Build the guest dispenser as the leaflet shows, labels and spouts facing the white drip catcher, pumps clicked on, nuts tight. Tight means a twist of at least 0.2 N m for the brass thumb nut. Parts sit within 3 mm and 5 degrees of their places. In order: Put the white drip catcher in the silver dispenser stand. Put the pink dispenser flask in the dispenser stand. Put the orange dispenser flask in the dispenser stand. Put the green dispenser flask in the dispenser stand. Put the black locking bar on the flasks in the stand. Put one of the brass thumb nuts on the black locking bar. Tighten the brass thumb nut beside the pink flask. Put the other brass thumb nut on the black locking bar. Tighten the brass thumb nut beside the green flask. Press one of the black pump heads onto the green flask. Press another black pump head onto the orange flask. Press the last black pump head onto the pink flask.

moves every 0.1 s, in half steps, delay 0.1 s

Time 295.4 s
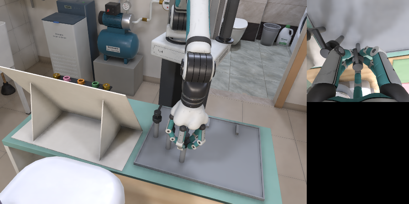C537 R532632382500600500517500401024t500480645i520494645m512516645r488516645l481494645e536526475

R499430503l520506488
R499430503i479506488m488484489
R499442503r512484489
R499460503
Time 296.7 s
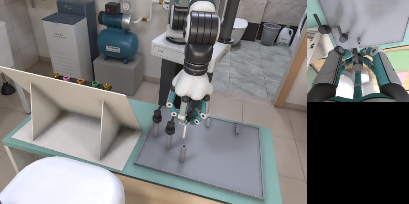C537 R530607384500600499517499401024t500480645i520494646m512516645r488517645l481494645e536519482

R419440571
R411456580501498502500
R405470583
R405480583
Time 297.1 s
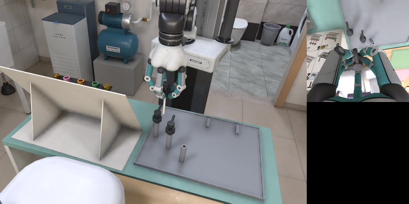C537 R512596398500600499518499402024t500480645i520494646m512516645r488517645l481494645e532511495

R403488583
R404492585502498499500
R403496586
R404500585
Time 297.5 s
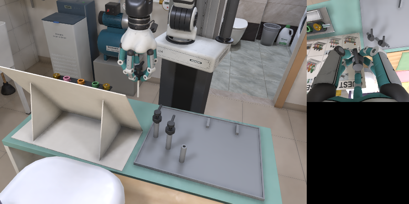C537 R492594415500600499518499402024t500480645i520494646m512517645r488517645l481494645e528506507

R404504585
R404508585501498502500
R404512585t500513493i480506488m489484489r511484489l519506489
R405516583
